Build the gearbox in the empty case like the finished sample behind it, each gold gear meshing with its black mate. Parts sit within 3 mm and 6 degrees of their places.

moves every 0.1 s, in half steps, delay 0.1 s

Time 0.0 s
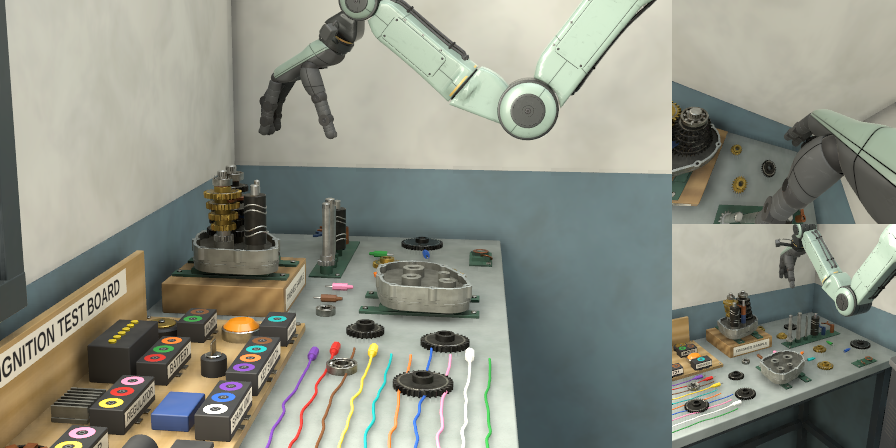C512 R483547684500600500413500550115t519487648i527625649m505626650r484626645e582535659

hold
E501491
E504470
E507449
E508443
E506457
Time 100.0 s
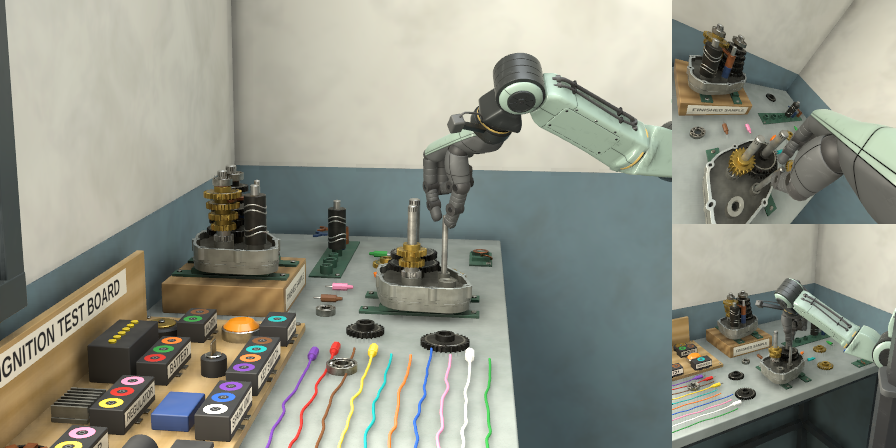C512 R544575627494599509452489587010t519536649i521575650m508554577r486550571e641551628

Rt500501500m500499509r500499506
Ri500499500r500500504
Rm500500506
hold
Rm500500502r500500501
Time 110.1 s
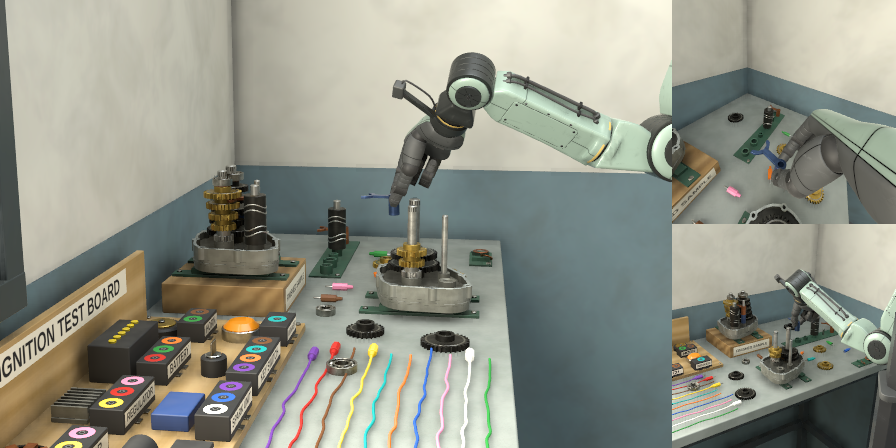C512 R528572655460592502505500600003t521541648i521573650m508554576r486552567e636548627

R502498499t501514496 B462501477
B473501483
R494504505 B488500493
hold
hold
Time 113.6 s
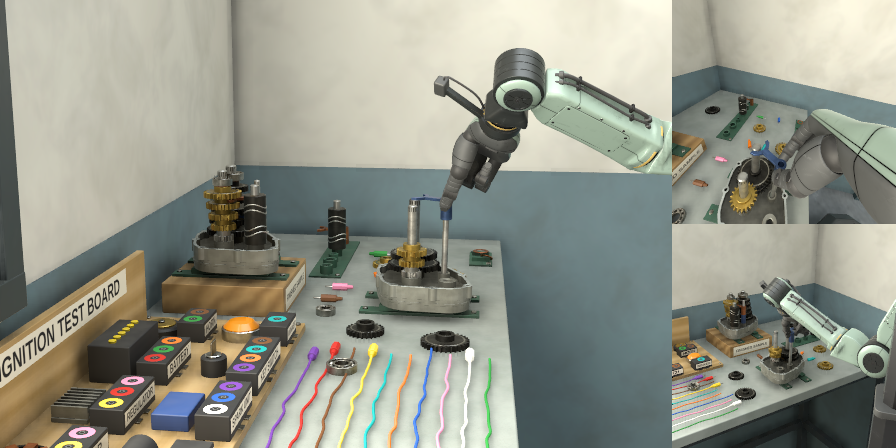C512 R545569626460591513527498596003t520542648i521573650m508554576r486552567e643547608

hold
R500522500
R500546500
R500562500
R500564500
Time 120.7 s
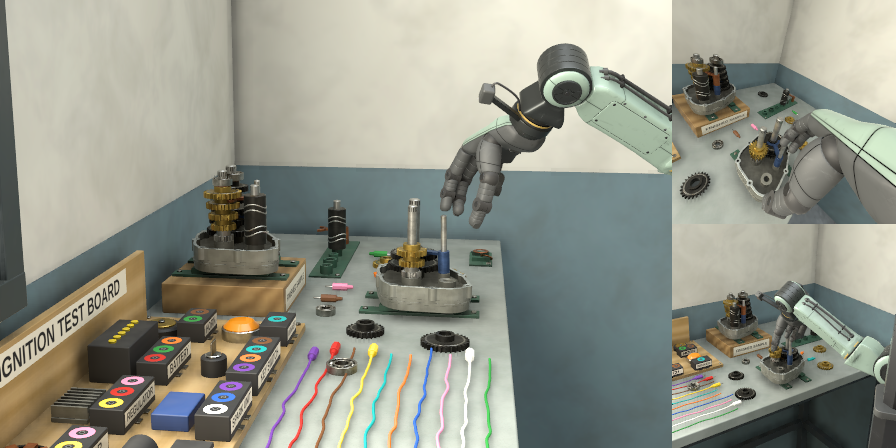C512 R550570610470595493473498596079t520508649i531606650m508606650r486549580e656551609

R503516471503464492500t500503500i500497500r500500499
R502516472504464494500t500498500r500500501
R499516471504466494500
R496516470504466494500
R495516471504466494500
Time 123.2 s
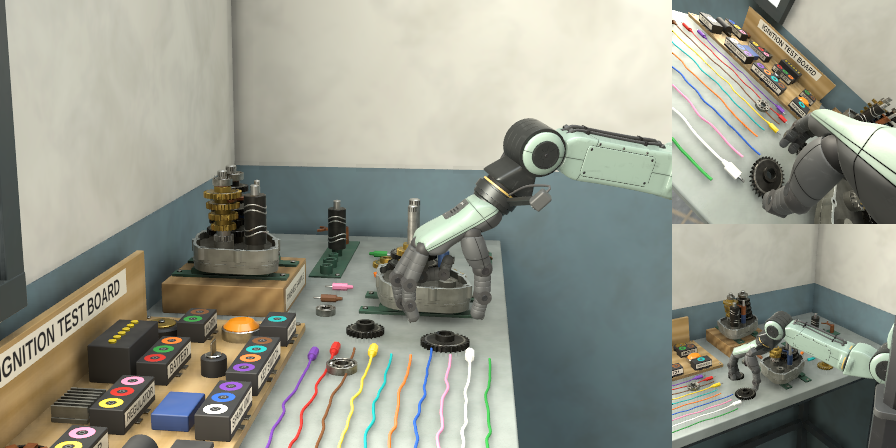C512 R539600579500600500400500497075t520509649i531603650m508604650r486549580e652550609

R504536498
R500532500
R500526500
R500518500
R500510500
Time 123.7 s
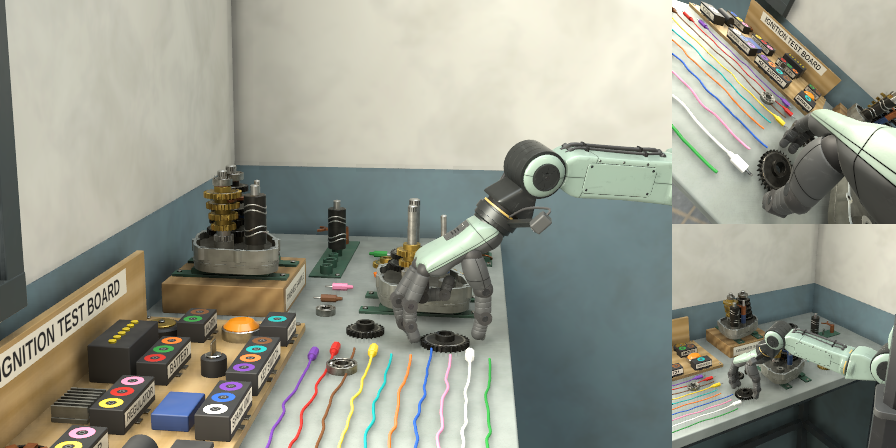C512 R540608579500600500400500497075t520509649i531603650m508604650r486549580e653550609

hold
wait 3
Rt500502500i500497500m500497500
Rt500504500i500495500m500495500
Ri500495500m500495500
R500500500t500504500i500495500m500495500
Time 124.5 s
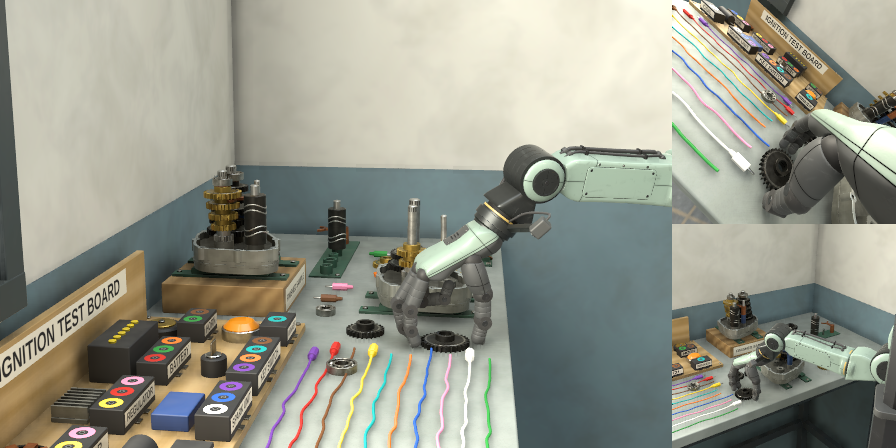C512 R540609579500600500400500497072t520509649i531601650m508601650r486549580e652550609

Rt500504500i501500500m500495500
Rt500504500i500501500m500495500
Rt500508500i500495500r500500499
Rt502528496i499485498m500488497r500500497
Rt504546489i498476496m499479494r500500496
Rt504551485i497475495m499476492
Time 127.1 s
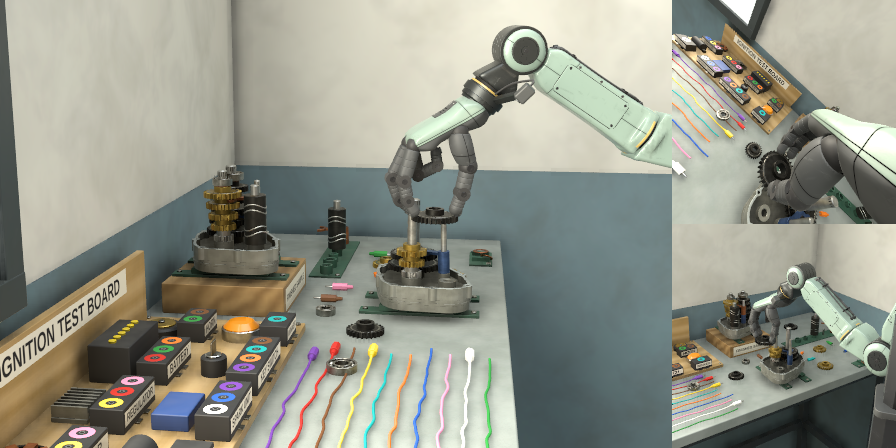C512 R537566605499600500400499496047t519523648i531588649m508592650r486551567e644548614

R488468600
R489472593
R490480586500498500500
R492494564
R497512533
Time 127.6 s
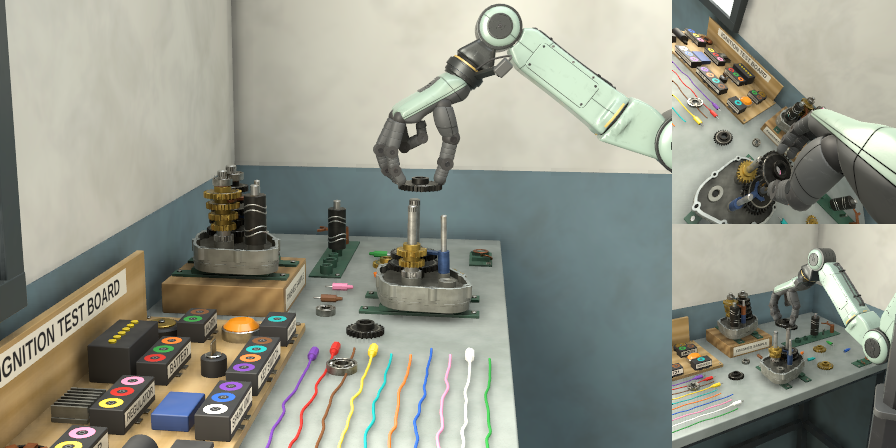C512 R533559631499600500400499494047t519523648i531588649m508592650r486551567e637545623

R500520509
hold
R500500500
hold
hold
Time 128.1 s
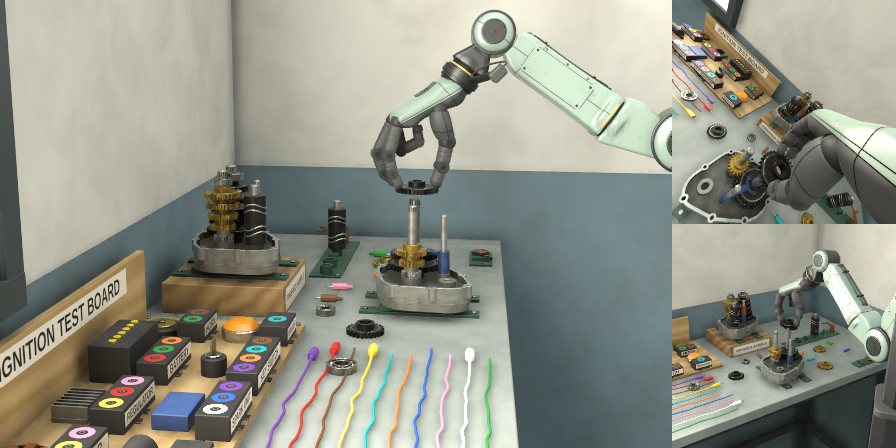C512 R533561636499600500400499494047t519523648i531588649m508592650r486551567e637545625

R497504499502500499500
R496508497
R496508497
R500508500
R501508502
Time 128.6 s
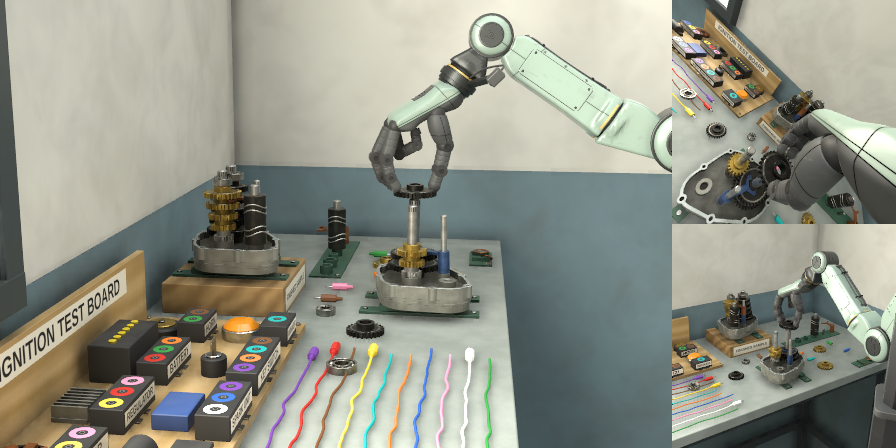C512 R532563635500600501400500494047t519523648i531588649m508592650r486551567e637545625

R501508502
R500508500
R500510500
hold
R502500499
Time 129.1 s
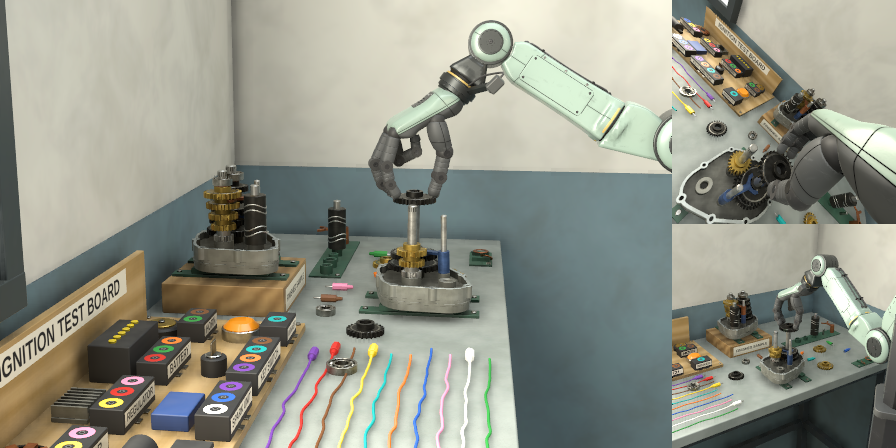C512 R532566636500600501400500494047t519523648i531588649m508592650r486551567e638545624

hold
hold
R500514500
R500532500
R502552499
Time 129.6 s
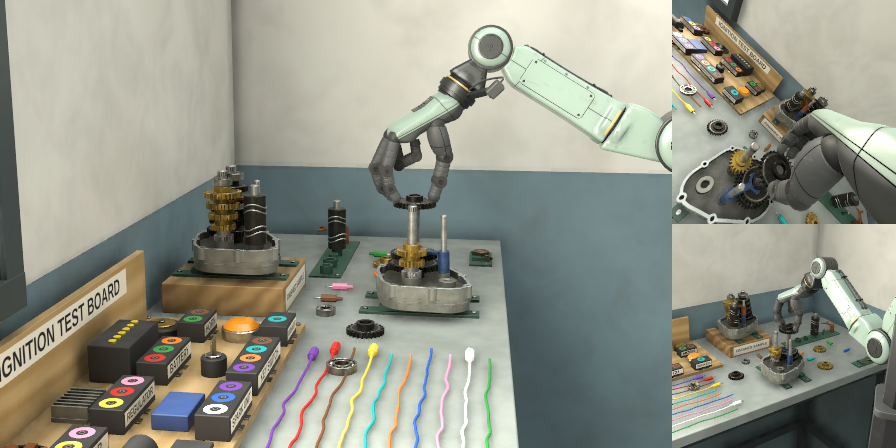C512 R532569636500600501400500494047t519523648i531588649m508592650r486551567e638545624

R502562499
R502556499
R502542499
R500528500
R500518500
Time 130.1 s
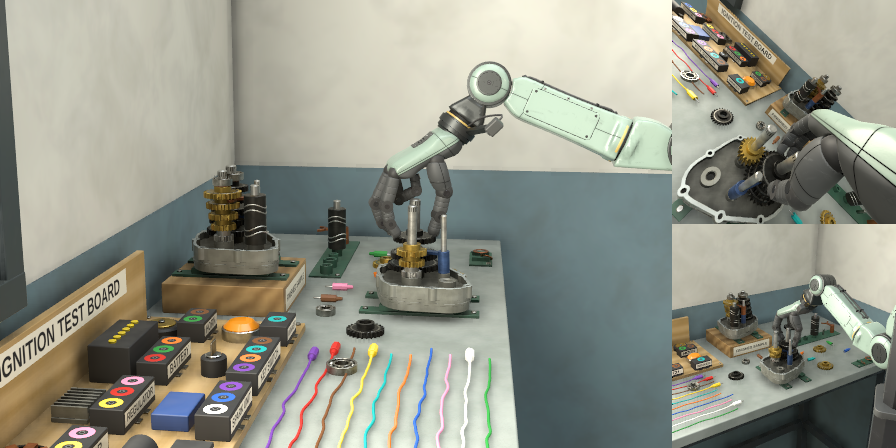C512 R532583635500600500400500494047t519523648i531588649m508592650r486551567e643547623

R500510500
hold
hold
Rt505541487i498482496m500478493r500500501
Rt503521495i499494499m500490497r500499505
Rt501498500i500507501m500503500r500499506
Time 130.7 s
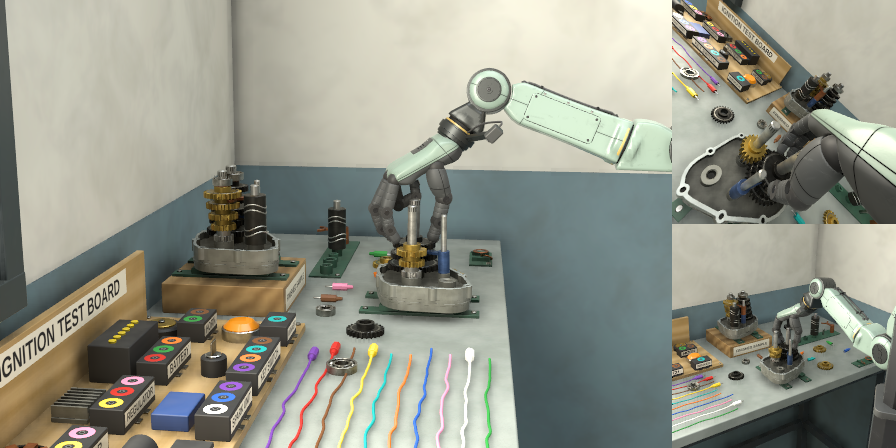C512 R532585635500600501400500494047t519523648i531588650m508592650r486551568e644547623

Rt501489500i500512500m500508500r500497509
Rt500486500i500514500m501509500r500498508
Rt500485500
R500502500t500491500i500502500m500502500
Rt500499500
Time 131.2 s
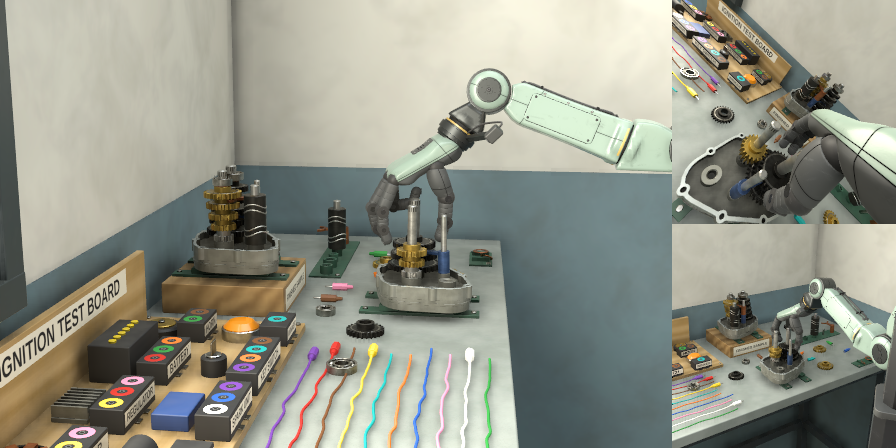C512 R532585635500600501400500494073t519510648i531602650m508601650r486548579e644547623

Rt500503500
hold
hold
R500484500t500504500i500496500m500497500
R500464500t500502500i500499500m500499500
R500442500t500514500i500494500m500494499r500500499
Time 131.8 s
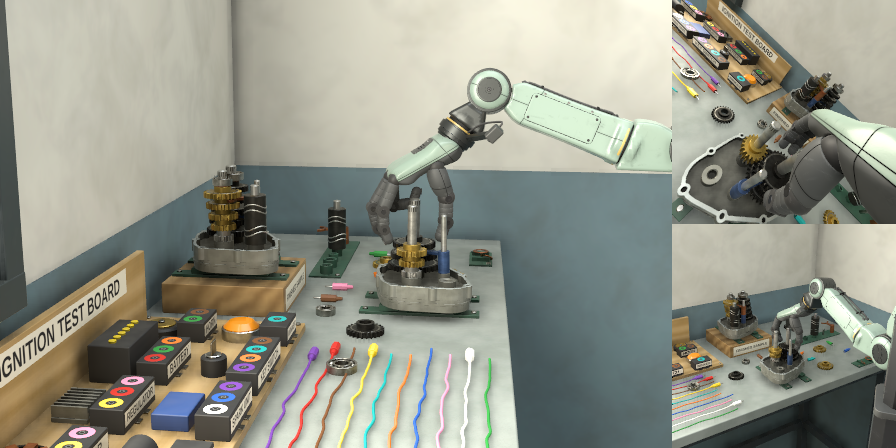C512 R532584635500600501400500494069t520512648i531600650m508600650r486548579e644547623

R501426502t500501500i500499500m500499500r500500501
R498424514t500503500i500498500m500498500
R497442530499502498500t500497500m500499500r500500501
R492488555i500499500
R490534577499504498500m500499500
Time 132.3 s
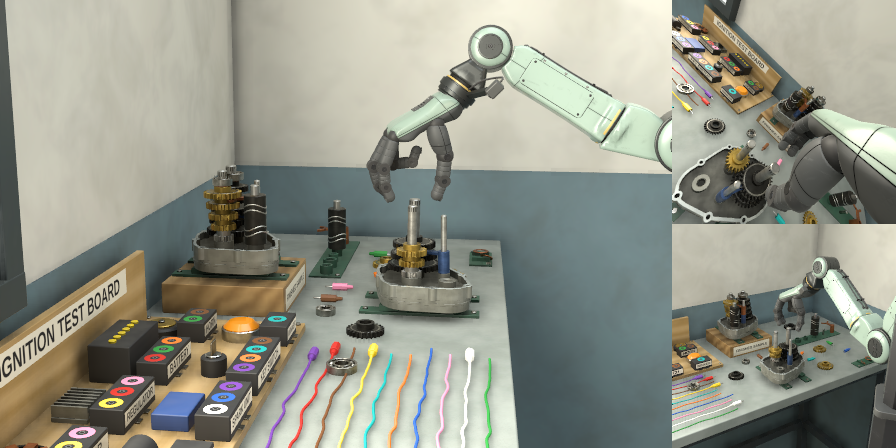C512 R532566638499600501400500495060t520517648i531596650m508597650r486548580e638545625

R488556587500504500500
R489560589501504502500
R489558589501504502500
R489558589501504502500
R489558589500504500500
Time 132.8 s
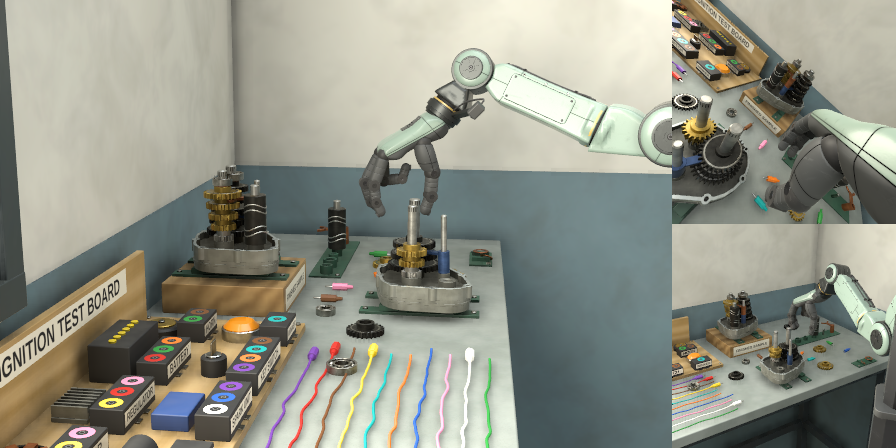C512 R529579661500600500400500498060t520517649i531596650m508596650r486548580e635543633

R489558589500504500500
R489558589501504502500
R489556584
R491546572503504501500
R493536553
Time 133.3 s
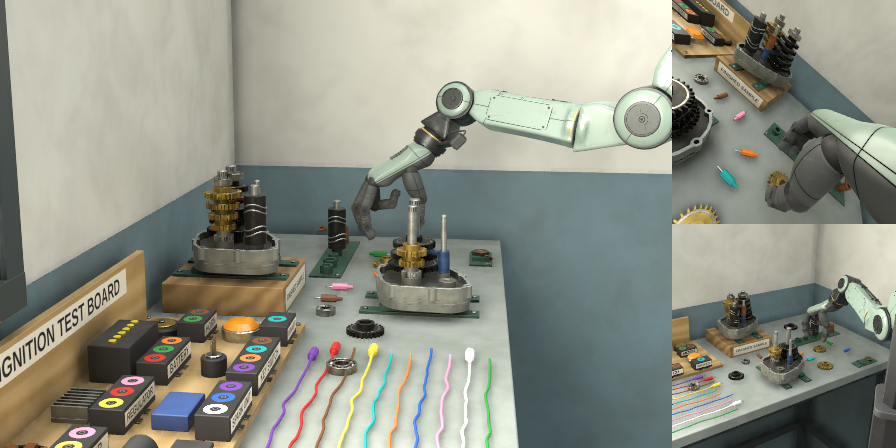C512 R526595685500600499400500501060t520517649i531596650m508596650r486548580e629537645

R497520529
hold
R500500500
R499500498501500502500
hold
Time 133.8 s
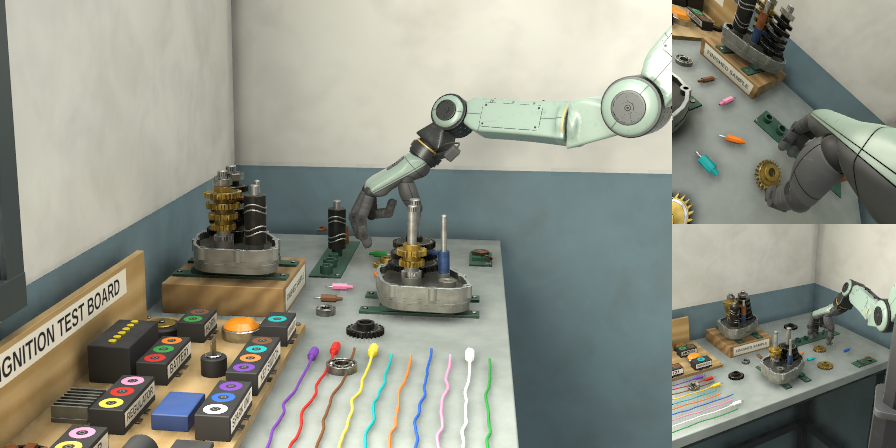C512 R525600693500600500400500502060t520517649i531596650m508596650r486548580e626533649

R500502500
R498514501500502500500
R498528501
R498534501
R498536501
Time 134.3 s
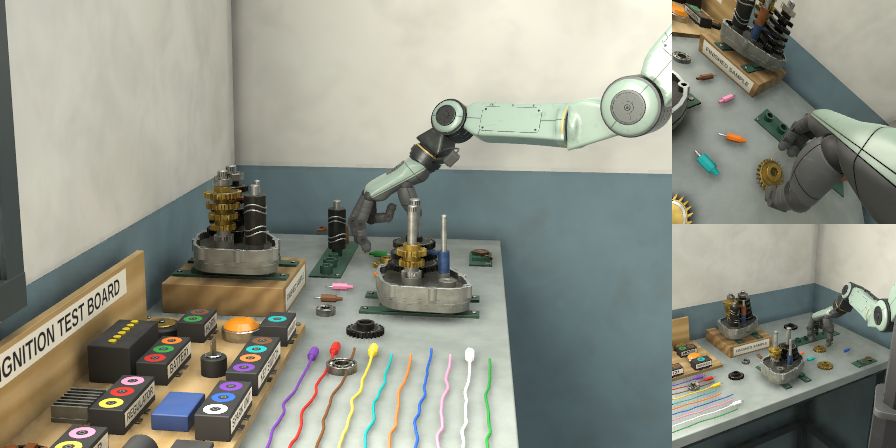C512 R524603693500600500400500503060t520517649i531596650m508596650r486548580e625533649

R500528500
R500518500
R500508500
hold
hold
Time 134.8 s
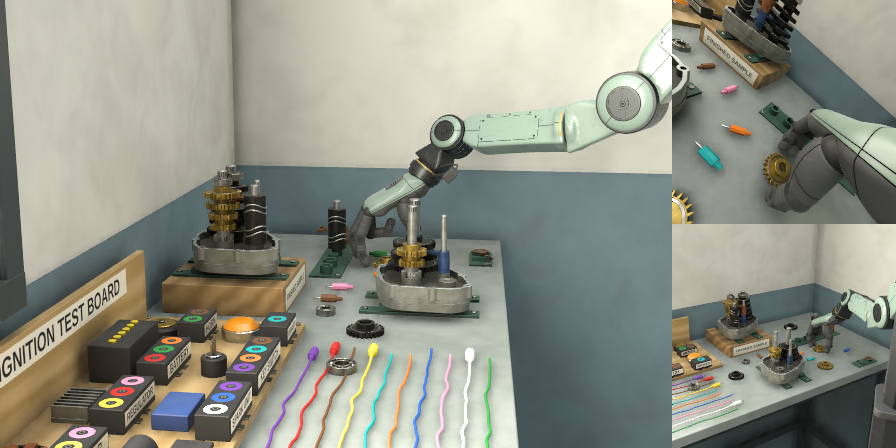C512 R524609693500600500400500503060t520517649i531596650m508596650r486548580e624532650

hold
hold
R500502500
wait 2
Rt500503500i500497500m500497500
Rt500505500i500495500m500495500
hold
Ri500495500m500495500
Rt500504500i500495500m500495500
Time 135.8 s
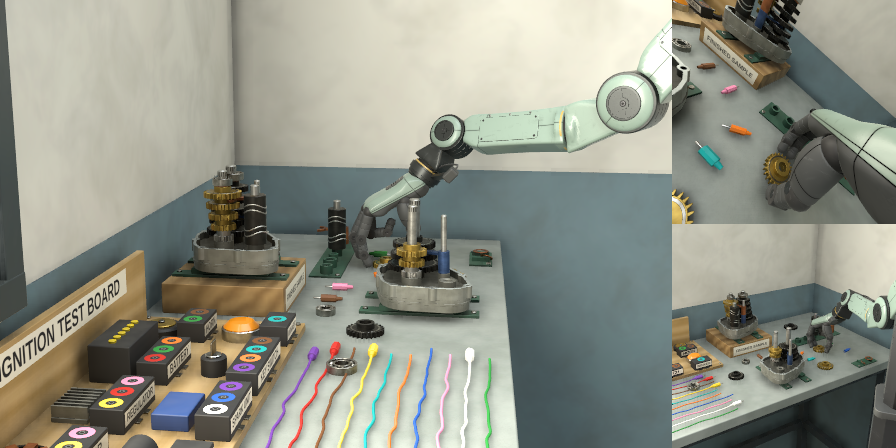C512 R524609693500600500400500503053t520519649i531591650m508591650r486548580e624532650

Rt500499500i500495500
Ri500495500m500501500
Rt501519497i499492498m500493498r500500498
Rt503539490i498484496m500484495r500500496
Rt505552481i498477493m499477491
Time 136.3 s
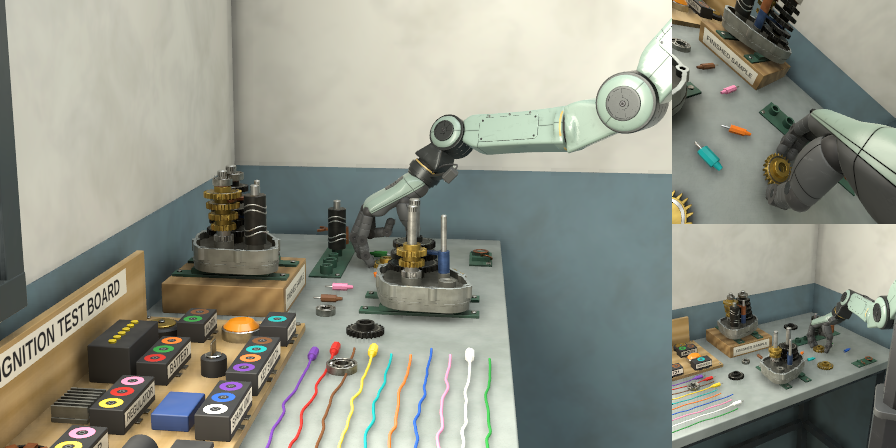C512 R524609693500600500400500503047t519521648i531587650m508587649r486548579e624532650

Rt505549482r500500496
R501512497t505541484i498480494m499478492r500500497
Rt505542483i498479494r500500497
Rr500501497
Rr500501497
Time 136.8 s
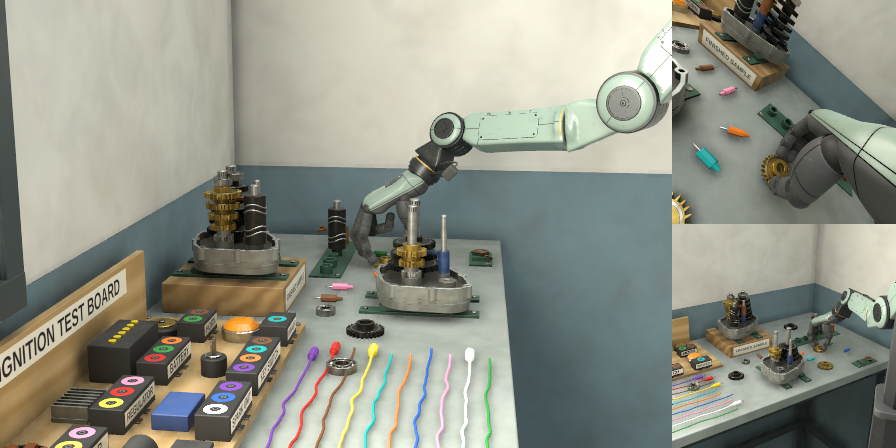C512 R524608693499600500400499503033t520530647i530581649m508584649r486548573e624532650

R504506498
R504492498r500501497
R502470499
R500440500
R501420488r500501498
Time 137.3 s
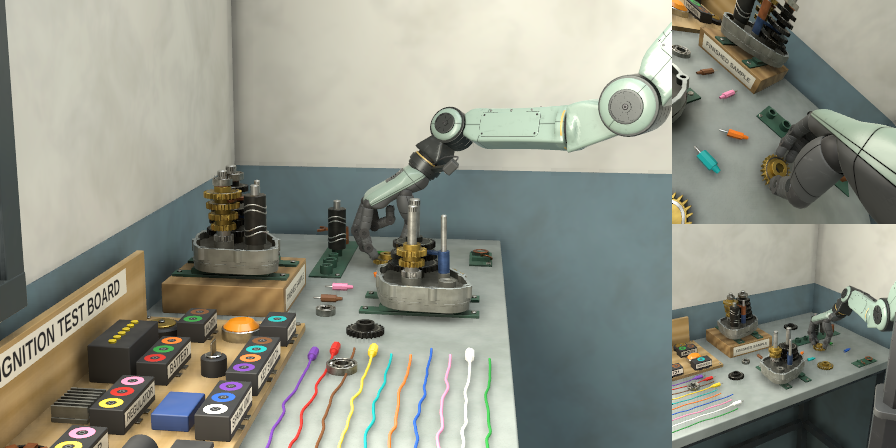C512 R524604693499600500400499503032t519530648i531580649m508583649r486550569e625533649

R503410471500502500500
R503416449500504500500
R506432428499506498500
R508444413499506498500
R508448409499506498500
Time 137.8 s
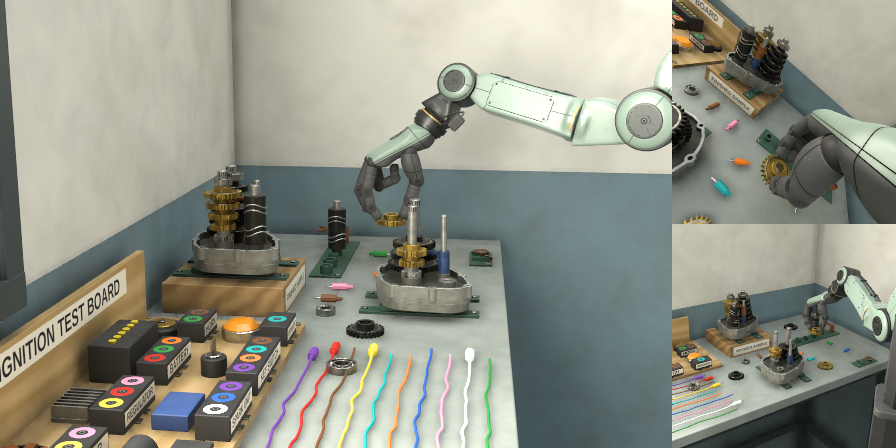C512 R525583680499600500400499507032t519530648i531580649m508583649r486551567e630538642

R508450409499508498500
R508448409500508500500
R508448409500506500500
R508450409497506499500
R508450409497506499500
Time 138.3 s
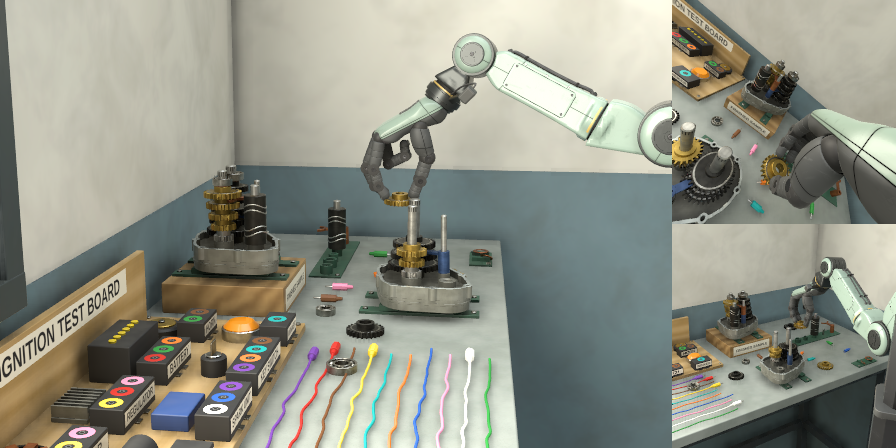C512 R528569655499600501401499513032t519530648i531580649m508583649r486551567e634543631

R508448409499506498500
R508448409499506498500
R507450407500506500500
R506470414500506500500
R504502428499506498500
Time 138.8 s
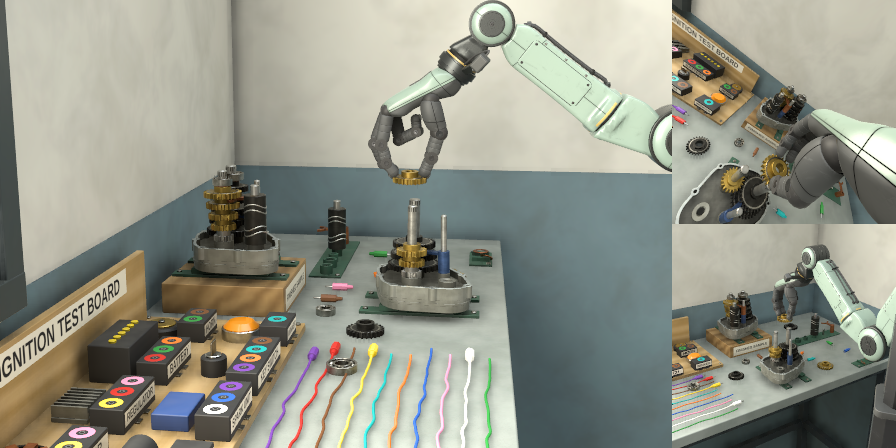C512 R530556631499600501402499520032t519530648i531580649m508583649r486551567e634544621

R504526451
R503532479
R500526496498500501500
hold
hold
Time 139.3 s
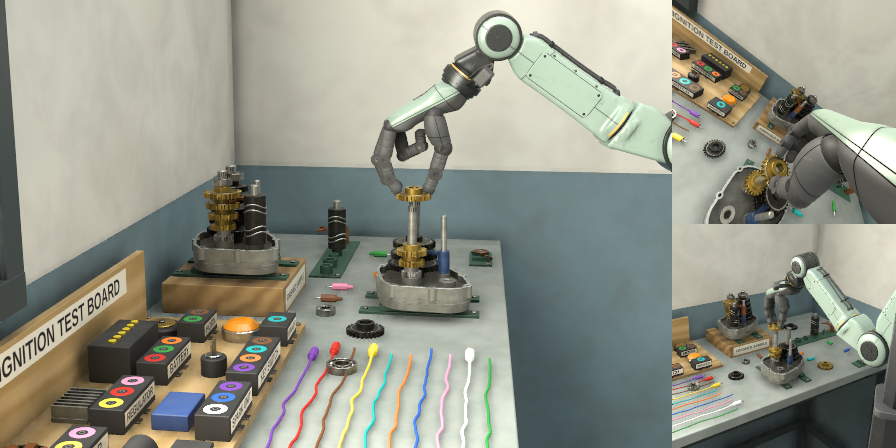C512 R530562622500600500402500522032t519530648i531580649m508583649r486551567e637545617

hold
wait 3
R501498502
hold
hold
R501502502498502501500
